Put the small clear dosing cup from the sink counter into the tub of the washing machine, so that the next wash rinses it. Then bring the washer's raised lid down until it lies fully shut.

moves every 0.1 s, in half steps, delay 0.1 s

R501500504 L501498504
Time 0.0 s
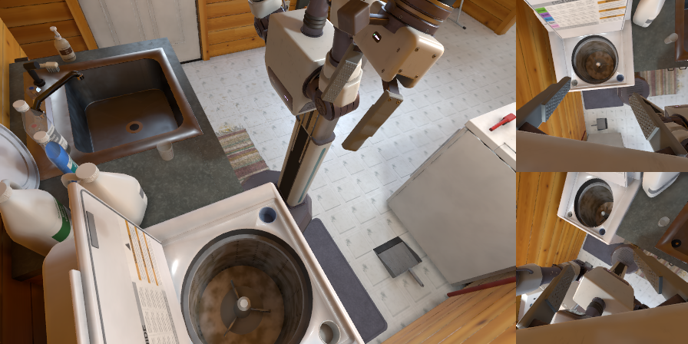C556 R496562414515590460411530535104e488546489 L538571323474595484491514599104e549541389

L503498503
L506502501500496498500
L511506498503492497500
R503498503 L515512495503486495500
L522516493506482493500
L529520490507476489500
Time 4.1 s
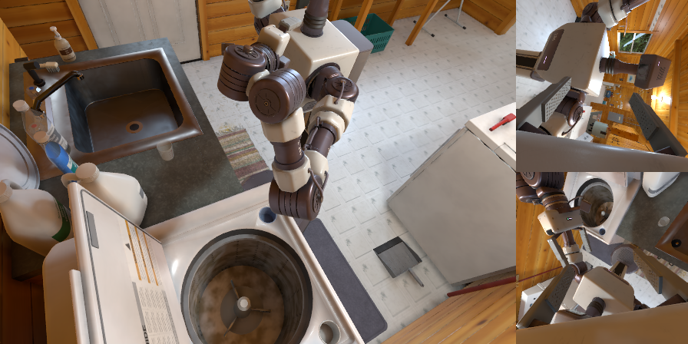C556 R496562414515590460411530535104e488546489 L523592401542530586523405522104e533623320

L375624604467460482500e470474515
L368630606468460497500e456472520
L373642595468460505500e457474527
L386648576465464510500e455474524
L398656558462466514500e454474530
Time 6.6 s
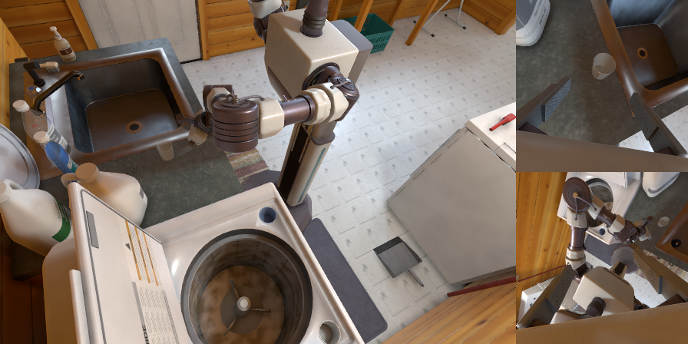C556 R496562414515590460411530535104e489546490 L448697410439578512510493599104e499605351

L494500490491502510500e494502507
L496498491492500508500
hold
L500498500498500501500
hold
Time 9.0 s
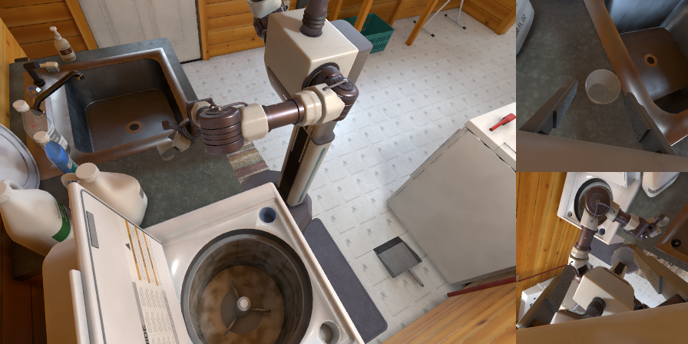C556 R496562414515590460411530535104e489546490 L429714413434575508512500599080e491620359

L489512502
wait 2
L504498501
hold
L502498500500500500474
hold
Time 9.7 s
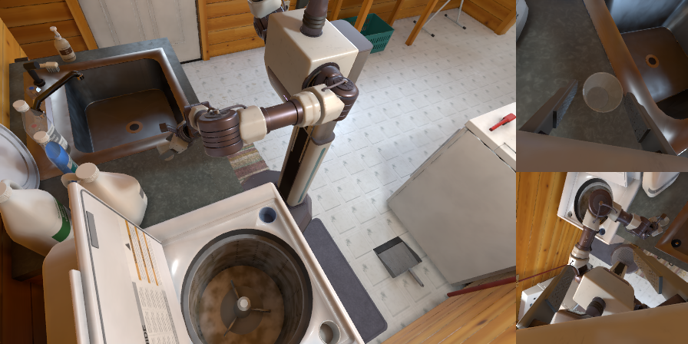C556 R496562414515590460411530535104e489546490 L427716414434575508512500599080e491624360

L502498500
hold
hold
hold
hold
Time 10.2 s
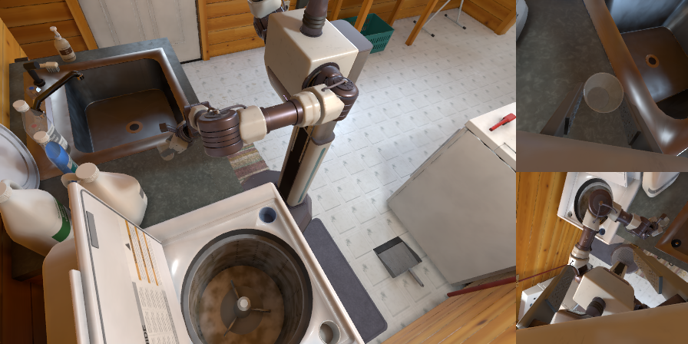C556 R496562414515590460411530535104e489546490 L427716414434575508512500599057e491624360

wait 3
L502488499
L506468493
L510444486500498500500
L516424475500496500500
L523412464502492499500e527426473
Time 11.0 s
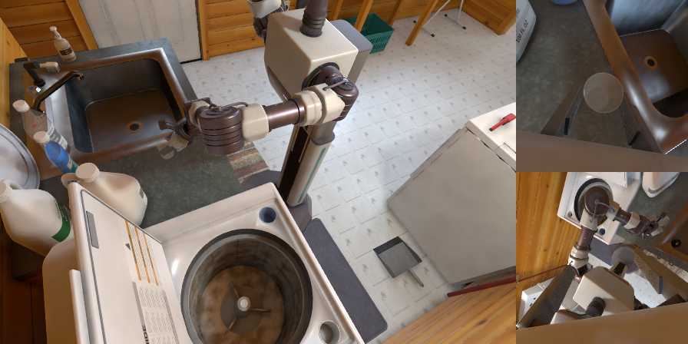C556 R496562414515590460411530535104e489546490 L428711412434575508511500599056e492620359

L530412450503488497500e536422468
L540420435503484495500e544426463
L550436419504480493500e552440455
L557454407504476493500e558452448
L566474396504472491500
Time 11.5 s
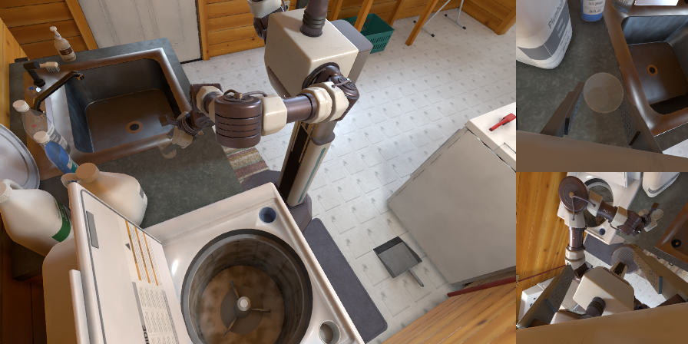C556 R496561414515590460411530535104e489546490 L437691397436577502499497600056e501602350

L568490393505468489500
L571500389505468489500
L571504391505468489500e569494444
L573506392505468489500e573496445
L572506394505468489500e576498448
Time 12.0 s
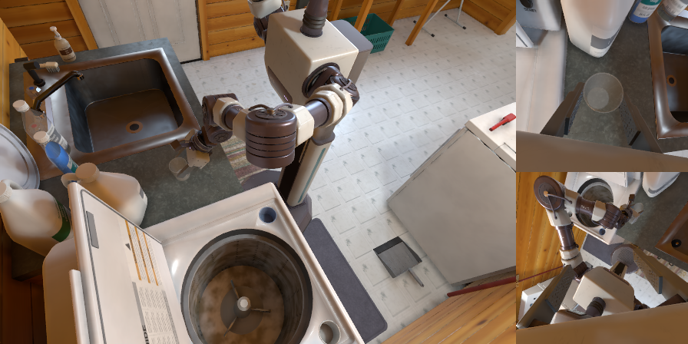C556 R496562414515590460411530535104e489546490 L453690372444582490474494596056e517597336

L572506394504468491500e578504449
L572506396504468491500e582518448
L572504396505468489500e587532446
L571504398505468489500e587528455
L572504396505468489500e584520464
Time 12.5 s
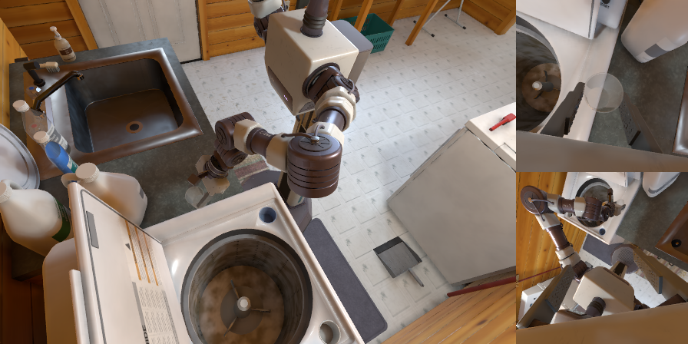C556 R496562414515590460411530535104e489546490 L469691346455587480449493586056e537599323

L572504396504468491500e585526469
L571504398504468491500e585536471
L573504398504468491500
L571502398505468489500
L571502398505468489500
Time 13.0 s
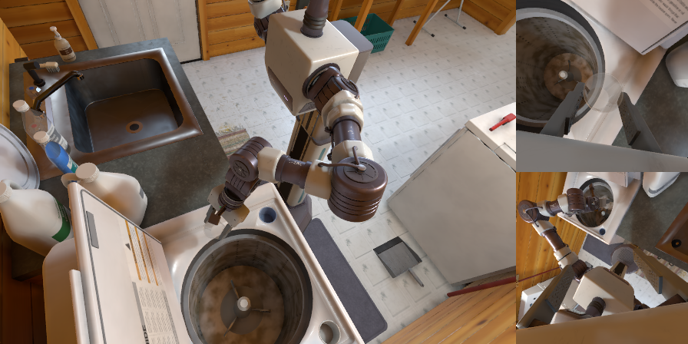C556 R496562414515590460411530535104e488546490 L487693320468591474428494569056e558606315

L571502400505470489500
L570502404504470491500e546512496
L567502407504470491500
L558500421502474492500
L548500437501480494500
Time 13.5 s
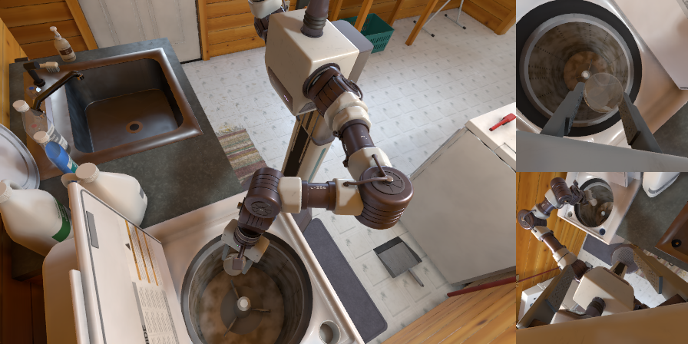C556 R496562414515590460411530535104e488546490 L503694296482595473413498549056e572610314

L530498460501486496500
L514498483
hold
L501498504
L501498502498500500500
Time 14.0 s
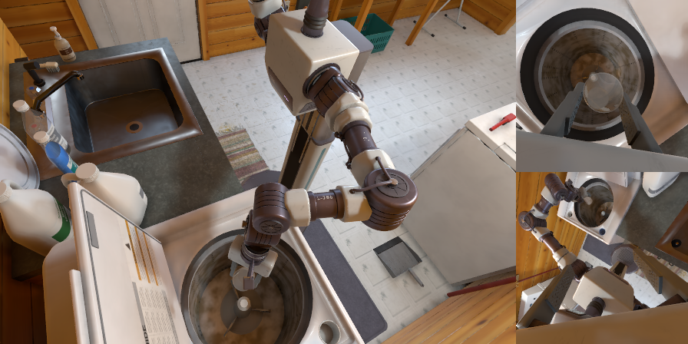C556 R496562414515590460411530535104e488546490 L508694289487595473409499542056e575612314

L501498502
L503500503
L511514507500494498500
L524532510501488496500
L538552515502480492500
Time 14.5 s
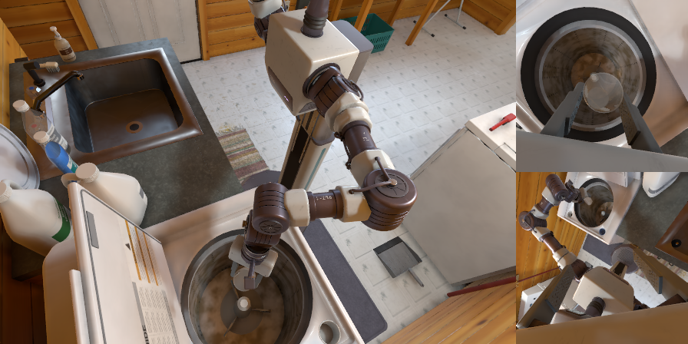C556 R496562414515590460411530535104e488546490 L509695289487595472409500541056e575612314

L549568518500476490500
L557582520501472488500e478520497
L559588520501470488500
L555590519503470488500
L553592521502472490500e479546495
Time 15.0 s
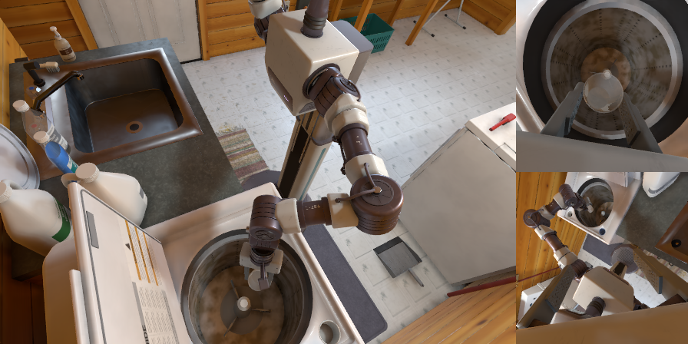C556 R496562414515590460411530535104e488546490 L520712292501596472403508522056e572617313

L547594519502476490500e476552496
L543594516502478492500e480556499
L536594515501480494500e475556502
L532596514499482494500e477564503
L526594512499486494500
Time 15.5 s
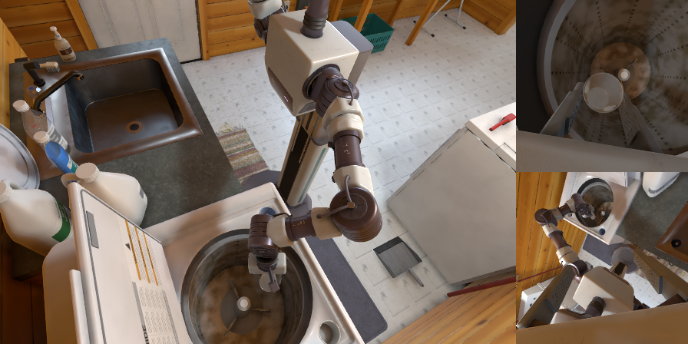C556 R496562414515590460411530535104e488546490 L531737296515596475401515500056e567629312

L524598512501488494500
L520594509501488496500
L522596509500488498500
L522596509500488498500
L522594511501488496500
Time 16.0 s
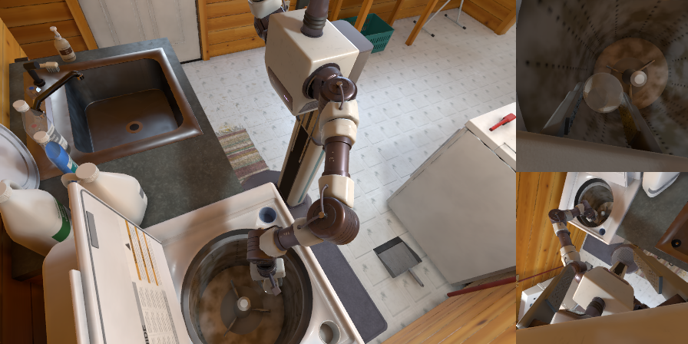C556 R496562414515590460411530535104e488546490 L537761298522595478403520490056e559643314

L518590510501490496500
L518584510499490496500
L515568508499492498500
L511550507500494498500
L507526504500496500500
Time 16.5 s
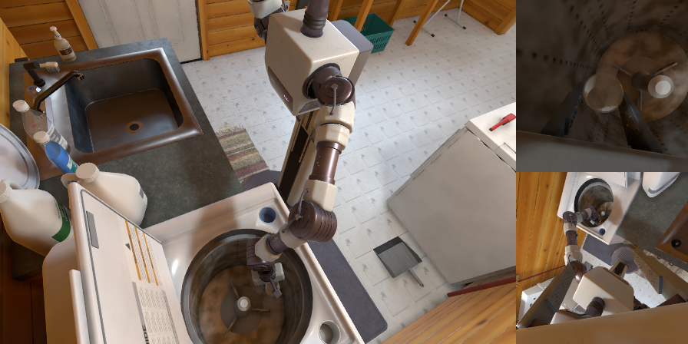C556 R496562414515590460411530535104e488546490 L541782300527594480404523482056e551659320

L501508502
hold
hold
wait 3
L500496502
hold
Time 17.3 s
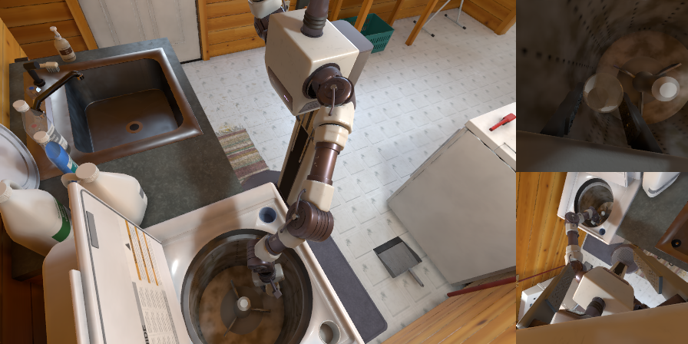C556 R496562414515590460411530535104e488546490 L541784300527594481405523481056e550662322

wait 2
Le483494502
Le475490502
Le469486503
Le469488503
Le468488505
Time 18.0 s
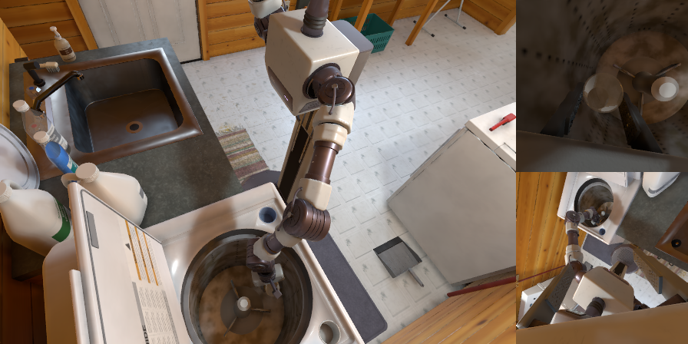C556 R496562414515590460411530535104e488546490 L541784300527594481405523481056e547660322

Le470490505
hold
hold
hold
R501500504
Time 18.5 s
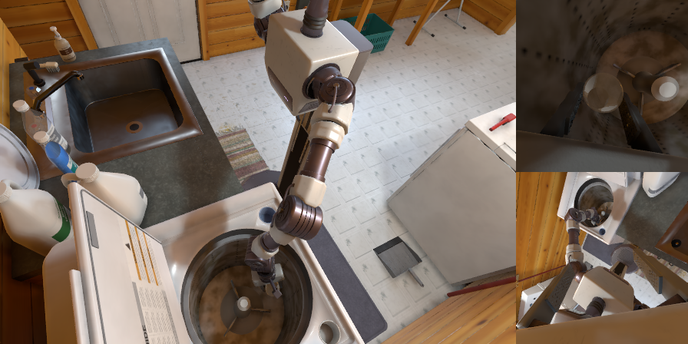C556 R496562414515590460411530535104e488546490 L541784300527594481405523481056e542658322

R501504504 L501502502
R501514504e497516495 L501512502e493516503
R501528504e497530495 L501526502e493530503
R501540504e497544495 L501538502e496542501
R501550504e499546496 L500548502e497552503
R503556505e501546496 L500554502e496560507
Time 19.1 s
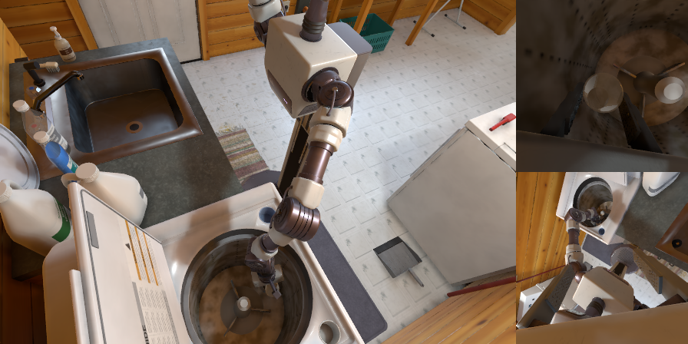C556 R496566414515590460411530535104e488550490 L541789300527594481405523481056e541663323

R503554505e501546496 L501552502e497556505
R503548505e499548496 L501546502e497550503
R501544504e495548495 L501542502e498546501
R501546504e497548495 L500544502e498550501
R501544504e495548495 L501542502e498548501
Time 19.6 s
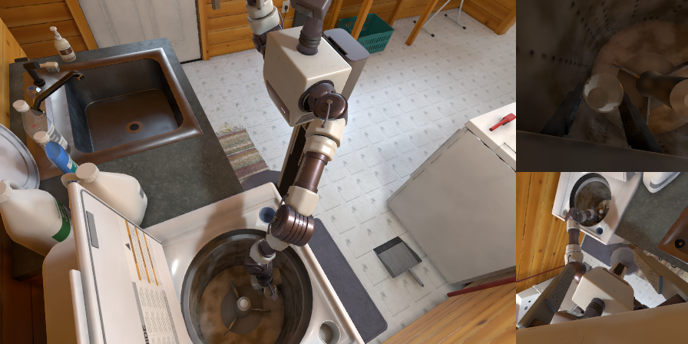C556 R496579414515590460411530535104e489561490 L541801300527594481405523481056e541675323

R501546504e497548495 L500542502e498548501
R501544504e495548495 L501540502e498546500
R501544504e497548495 L501542502e498548501
R503544505e497548495 L501544502e498548501
R503546505e497548495 L500544502e498550501
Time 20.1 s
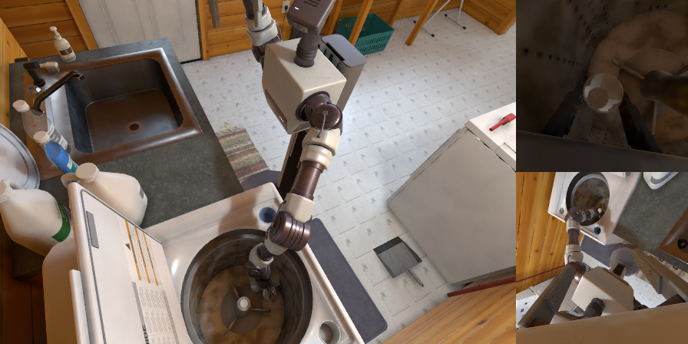C556 R496590414515590460411530535104e489572490 L541812300527594481405523481056e541686323

R501544504e497548495 L500542502e498548501
R501544502e497546495 L500542500e498546501
R501542502e497548495 L502540500e498546501
R501544504e497548495 L501542502e500548502
R501544504e497548497 L501540502e500546500
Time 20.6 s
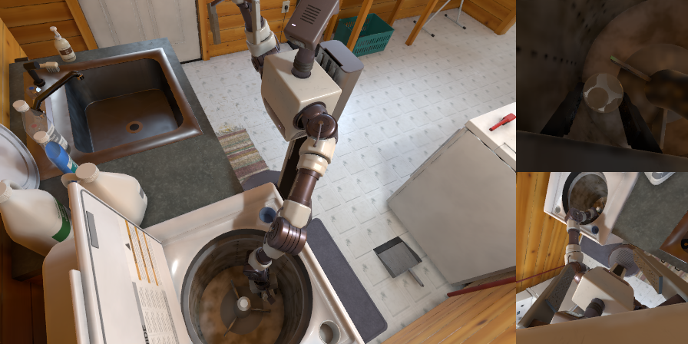C556 R496601414515590460411530535104e489583490 L541823300527594481405523481056e541697323

R501538504e493550496 L501536502e500542498
R503526505e493544496 L500524502e501530496
R503512505e493528496 L500512502
hold
R501500504
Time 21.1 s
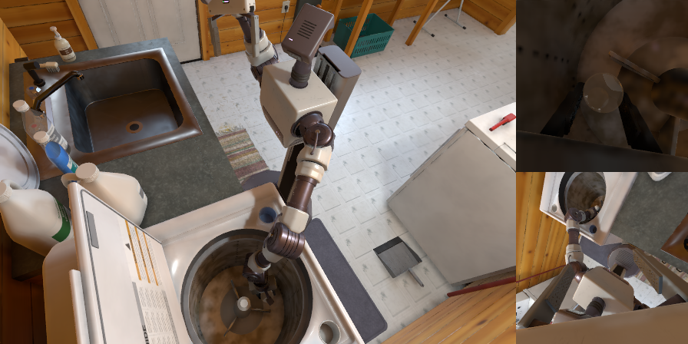C556 R496608414515591460411530535104e488593490 L541831300527594481405523481056e542705322

hold
hold
hold
L502498500500500500514
hold
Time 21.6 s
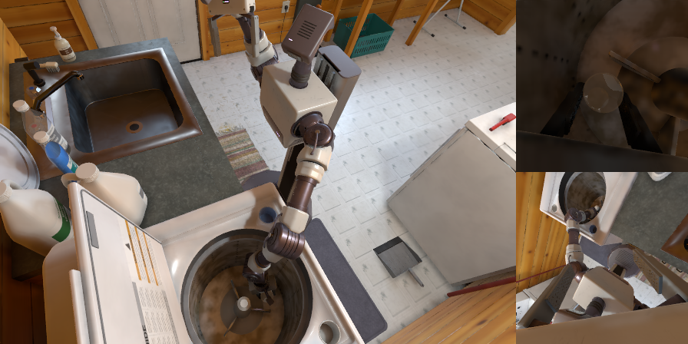C556 R496609414515590460411530535104e488593490 L541831300527594481405523481056e542705322

hold
L500498502
hold
hold
hold
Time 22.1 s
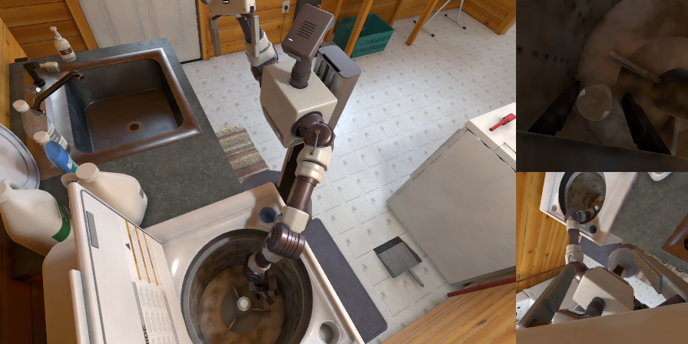C556 R496609414515590460411530535104e488593490 L541831300527594481405523481070e542705322

hold
R501498502
R501494502e497494495 L501492502e497496503
R501486504e497486495 L501484502e497488503
R501476504e499476498 L500474500e497478503
R501468504e499470498 L500466502e498472501
R501458504e497462495 L500458502e498462501
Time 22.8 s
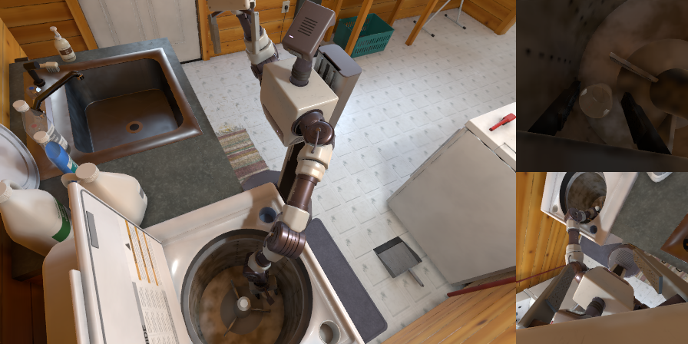C556 R496605414515590460411530535104e488590490 L541828300527594481405523481070e542702322

R503450505e495456495 L501450502e498454501
R501444504e495454495 L502442500e500448500
R501440504e493454494 L501438502e501444496
R501446504e495454495 L501444502e500450500
R501448502e497454495 L501448502e498454501
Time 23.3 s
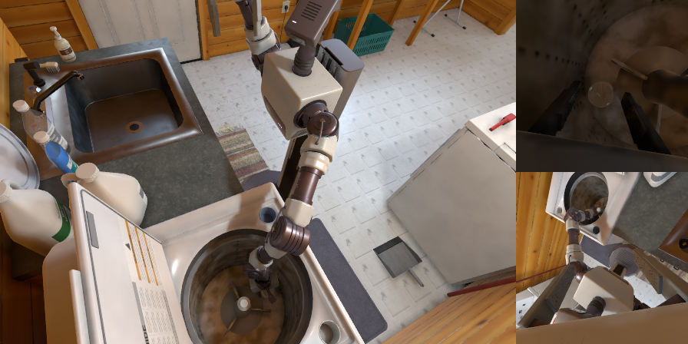C556 R496594414515591460411530536104e488580490 L541817300527594481405523481070e542690322

R501452502e497454495 L500450502e498456501
R501452502e497454495 L500450502e498454501
R501452504e497454495 L502450500e498454501
R501454504e497454497 L502452500e497456503
R503452505e497454495 L500450502e498456501
